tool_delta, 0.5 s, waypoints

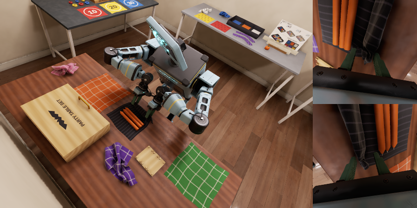R 26 965 788, -29 90 -33, -62 -44 -65, 44. L 131 965 683, -29 90 -34, 61 44 65, 44. Base. Camera 1005, 15 76 63, 98 -19 0

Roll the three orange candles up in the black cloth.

R498513464511499500500 L498488464489501500500
